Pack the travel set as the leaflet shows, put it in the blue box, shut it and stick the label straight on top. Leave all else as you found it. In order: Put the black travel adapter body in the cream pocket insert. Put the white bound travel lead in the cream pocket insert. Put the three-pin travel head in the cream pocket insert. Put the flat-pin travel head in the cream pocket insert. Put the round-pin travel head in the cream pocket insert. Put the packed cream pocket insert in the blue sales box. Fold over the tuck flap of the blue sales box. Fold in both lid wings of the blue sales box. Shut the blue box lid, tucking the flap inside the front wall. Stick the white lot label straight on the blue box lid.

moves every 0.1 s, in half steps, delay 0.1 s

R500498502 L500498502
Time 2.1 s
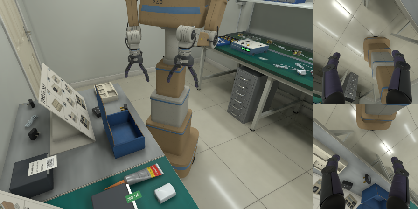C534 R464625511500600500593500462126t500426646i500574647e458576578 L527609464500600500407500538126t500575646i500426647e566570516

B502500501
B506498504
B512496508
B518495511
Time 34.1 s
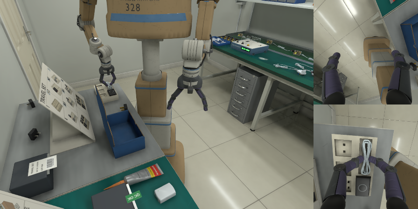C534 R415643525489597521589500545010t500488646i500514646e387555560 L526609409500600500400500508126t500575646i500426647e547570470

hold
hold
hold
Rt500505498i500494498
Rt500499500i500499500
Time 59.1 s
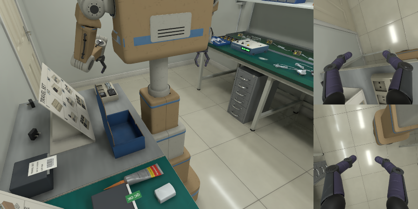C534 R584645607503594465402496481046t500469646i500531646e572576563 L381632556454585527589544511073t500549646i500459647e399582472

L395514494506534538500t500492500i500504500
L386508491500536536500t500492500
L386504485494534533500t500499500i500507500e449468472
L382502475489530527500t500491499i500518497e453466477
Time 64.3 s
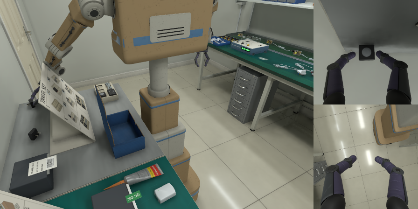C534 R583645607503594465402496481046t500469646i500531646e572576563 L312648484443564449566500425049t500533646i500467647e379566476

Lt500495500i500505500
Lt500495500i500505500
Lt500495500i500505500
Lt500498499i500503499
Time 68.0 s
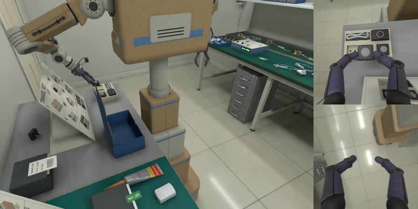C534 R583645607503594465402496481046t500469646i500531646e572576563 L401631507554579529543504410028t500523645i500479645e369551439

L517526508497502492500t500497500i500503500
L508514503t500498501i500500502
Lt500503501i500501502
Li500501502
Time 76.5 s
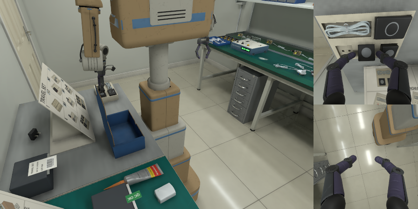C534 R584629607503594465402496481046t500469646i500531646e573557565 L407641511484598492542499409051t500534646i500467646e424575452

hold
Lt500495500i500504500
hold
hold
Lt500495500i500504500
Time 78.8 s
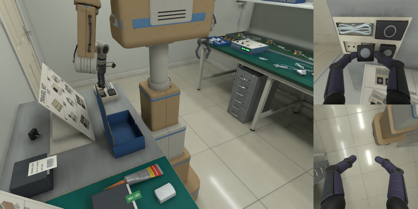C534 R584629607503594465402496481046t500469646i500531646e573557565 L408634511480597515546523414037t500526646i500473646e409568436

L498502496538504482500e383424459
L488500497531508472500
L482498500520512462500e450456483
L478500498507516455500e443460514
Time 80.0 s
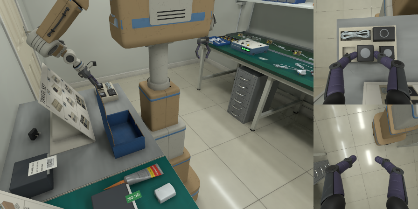C534 R583628607503594465402496481046t500469646i500531646e573557565 L404637509545587522543501410037t500526646i500473646e380552446

hold
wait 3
L500496500
hold
hold
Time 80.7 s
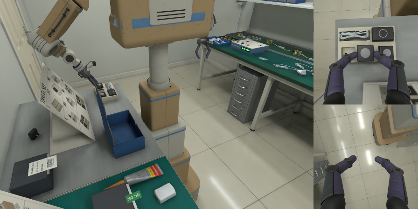C534 R583628607503594465402496481046t500469646i500531646e573557565 L404637509545587522543500410037t500526646i500473646e380552447

L502498498
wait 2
L502502498
L502504496
L502506496498498500500
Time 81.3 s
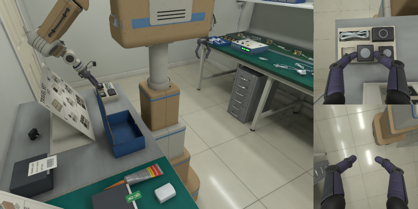C534 R583628607503594465402496481046t500469646i500531646e573557565 L404637509545587522543501410037t500526646i500473646e380553447

L502506496
L502508496
L504508496498500500500
L504508496
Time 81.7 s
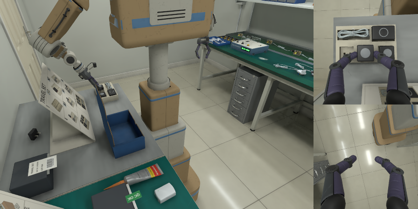C534 R583628607503594465402496481046t500469646i500531646e573557565 L404640509545587521544499410037t500526646i500473646e381554448

L502508498
L500508498
L500508498i500517495
L500508498
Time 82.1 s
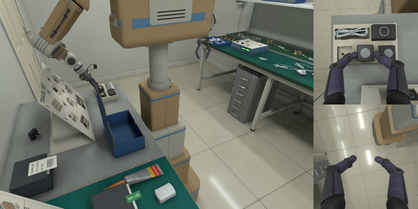C534 R583628607503594465402496481046t500469646i500531646e573557565 L404642509545587520544499410037t500526646i500473646e382554449

L502506498
L502504498
L502504498
hold
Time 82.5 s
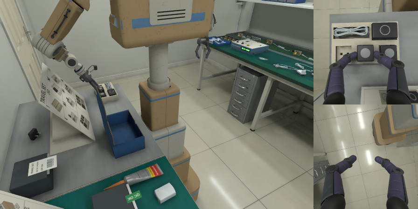C534 R584628607503594465402496481046t500469646i500531646e573557565 L404643509545587521544499410037t500526646i500473646e382555449

L500498498
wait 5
L502498498t500490497i500514496
Lt500496499i500506499
Lt500501500i500499500
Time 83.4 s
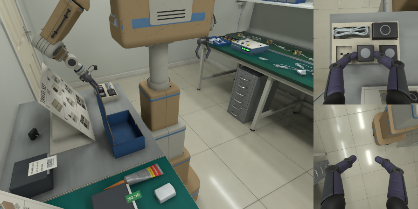C534 R583628607503594465402496481046t500469646i500531646e573557565 L404643509545587521544499410037t500527646i500473646e382555449

Lt500503500i500497500
Lt500503500i500496500
hold
hold
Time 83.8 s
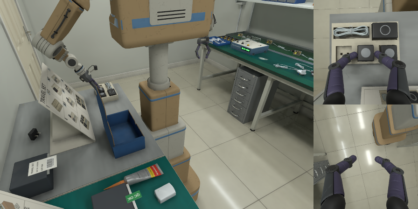C534 R583628607503594465402496481046t500469646i500531646e573557565 L404643509545587521544499410043t500530646i500470646e382555449

hold
Lt500501500
L500490496i500498500
L502478496
L502464498t500501500i500500501
L500452498i500501500
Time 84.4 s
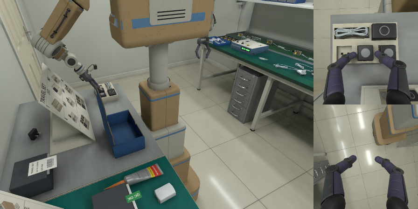C534 R583628607503594465402496481046t500469646i500531646e573557565 L404640509545587520544499410046t500531646i500468646e381554447

L500454498i500501500
L500466498
L502480498
hold
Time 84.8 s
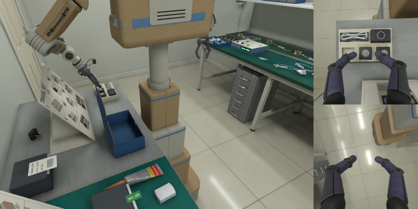C534 R583628607503594465402496481046t500469646i500531646e573557565 L404632509544587521544499410046t500531646i500469646e379551445

hold
L492492505502500502500t500504500i500496500
L483486514503500506500t500506500i500494500
L468484524503500510500
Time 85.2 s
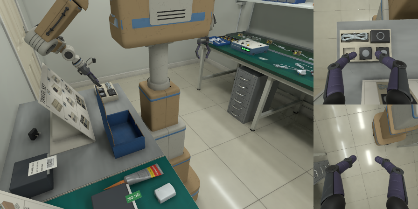C534 R583628607503594465402496481046t500469646i500531646e573557565 L403631510543588521544500410049t500533646i500468646e378550446

L456484535506500513500
L439484547506502519500
L424484557509502523500
L411488564509502523500
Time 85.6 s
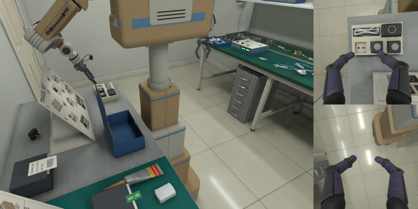C534 R583628607503594465402496481046t500469646i500531646e573557565 L392628518534591524542508410057t500537646i500464646e376549452

L403494567507502523500
L401500567504502522500
L400502563504502520500
L403500547502502518500
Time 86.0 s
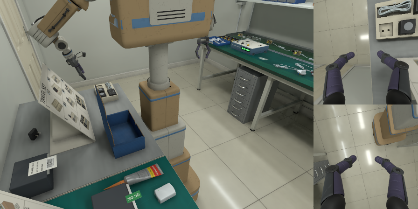C534 R583628607503594465402496481046t500469646i500531646e573557565 L371628533520594528539519410057t500537646i500464646e374545468

L408494524502504516500
L415484497500504516500
L420474473500504516500
L427462442498504514500
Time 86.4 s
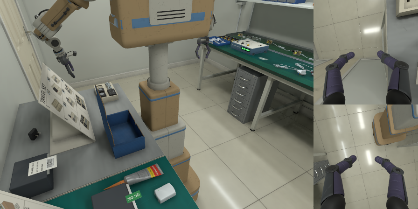C534 R583629607503594465402496481046t500469646i500531646e573557565 L351627537511595528534523409057t500537646i500464646e372539476

L437456421497506510500
L441452408497506510500
L443448402497506510500
L442448400497506510500
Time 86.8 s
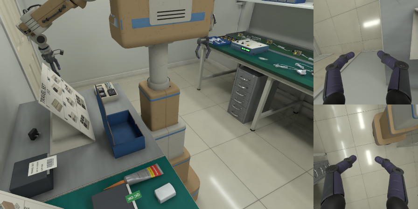C534 R583628607503594465402496481046t500469646i500531646e573557565 L336618521504596526528524407057t500537646i500464646e366533461

L442448400495506509500
L447450401495506509500
L451454401495506509500
L459464400495508509500
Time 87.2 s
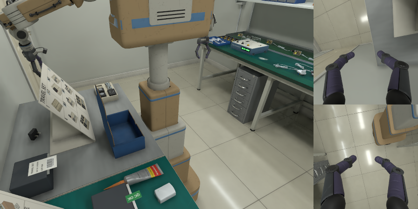C534 R583628607503594465402496481046t500469646i500531646e573557565 L323607499498597523522523405057t500537646i500464646e363523447

L471478401495508507500
L484496397493508507500
L498516396492508505500
L517532398492510503500
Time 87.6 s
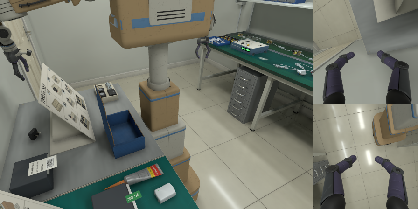C534 R583628607503594465402496481046t500469646i500531646e573557565 L317605477494598519515520403057t500537646i500464646e364515436

L531540398490510503500
L545544396490510501500
L553542397492510499500
L557536397492510497500
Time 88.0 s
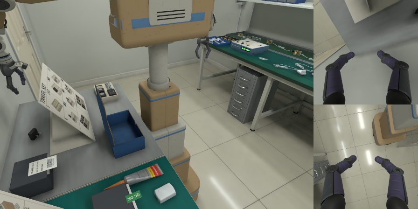C534 R583628607503594465402496481046t500469646i500531646e573557565 L324614455495599512507513401057t500537646i500464646e364503431

L559532397492508497500
L561530399494508497500
L563528400494508497500
L558532411492508499500
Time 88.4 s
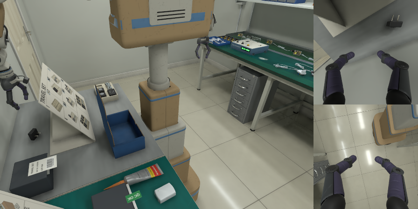C534 R583628607503594465402496481046t500469646i500531646e573557565 L336622433498600507501507400057t500537646i500464646e365501430

L550538424492508499500
L541540439494508499500
L529536454496506498500
L519530470496504498500
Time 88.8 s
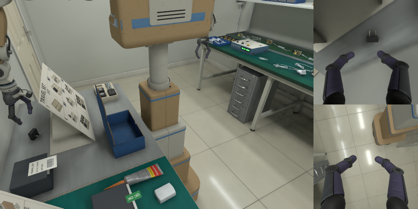C534 R583628607503594465402496481046t500469646i500531646e573557565 L346630418500600502495502400057t500537646i500464646e367509427

L510522485
L506512495
hold
L502498500
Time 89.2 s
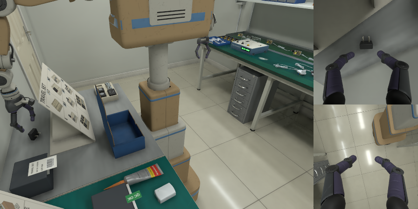C534 R583628607503594465402496481046t500469646i500531646e573557565 L348635415501600501494501400057t500537646i500464646e368512426

hold
hold
L504506500
L506516499
L506530497
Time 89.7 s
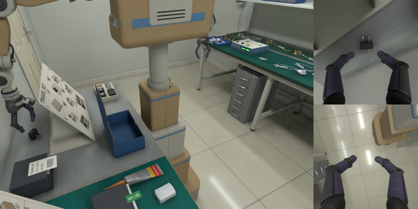C534 R583628607503594465402496481046t500469646i500531646e573557565 L348636415501600501494501400057t500537646i500464646e368514425

L508538497
L508540499498500502500
L506536499
L504526500
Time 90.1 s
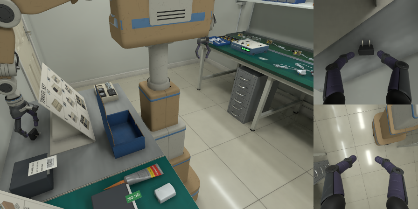C534 R583628607503594465402496481046t500469646i500531646e573557565 L349645415500600500494500400057t500537646i500464646e371523424

L502516500
L502506500
L502500498
hold
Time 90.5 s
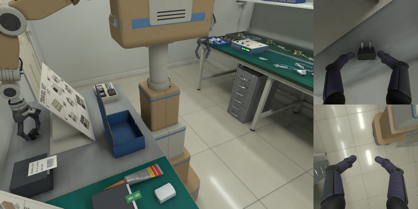C534 R583628607503594465402496481046t500469646i500531646e573557565 L349648415500600500494500400057t500537646i500464646e372526424

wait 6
Lt500495500i500505500
hold
Lt500495500
Lt500495500i500505500
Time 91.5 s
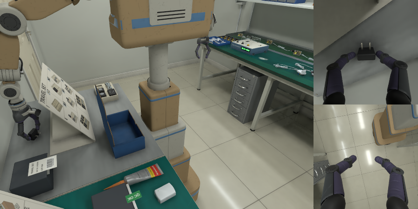C534 R583628607503594465402496481046t500469646i500531646e573557565 L349648415500600500494500400049t500533646i500468646e372526424

Lt500495500i500505500
Lt500495500
Lt500495500i500505500
Lt500499500i500501500
Lt500497499i500505499
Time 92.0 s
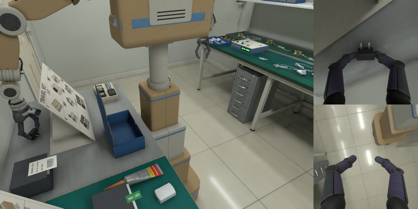C534 R583628607503594465402496481046t500469646i500531646e573557565 L349648415500600500494500400040t500528646i500472647e372526424

Lt500493498i500511497
Lt500489497i500515496
Lt500490497
Lt500489497i500515496
Lt500490497
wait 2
L504484500
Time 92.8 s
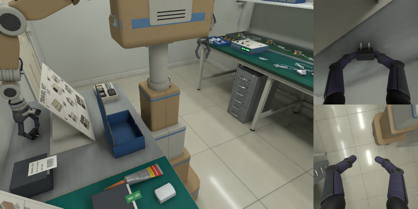C534 R583628607503594465402496481046t500469646i500531646e573557565 L349648415500600500494500400037t500526646i500473646e372526424

L504468498502498500500
L502448496502498498500
L504430496504498496500
L504408496506498495500
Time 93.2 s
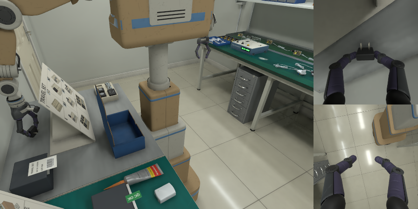C534 R583628607503594465402496481046t500469646i500531646e573557565 L349640415501600501495501400037t500526646i500473646e369515425

L505392493508496495500
L505376491509494493500
L507374491511494491500e491408531
L507368491513496490500e499414528
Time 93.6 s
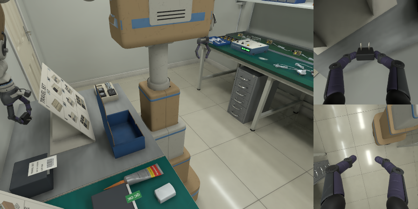C534 R583628607503594465402496481046t500469646i500531646e573557565 L350617413504600505499505400037t500526646i500473646e365495432

L507368489513494490500e507420523
L507372487511494491500
L507370489511494491500
L511376495511494491500
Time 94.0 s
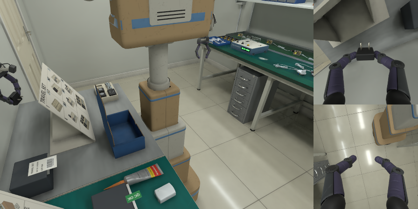C534 R583628607503594465402496481046t500469646i500531646e573557565 L351590412509599513503513401037t500526646i500473646e367478436

L516392502513496490500
L524414515513496490500
L533440528511494491500
L546472549511494491500e507474527
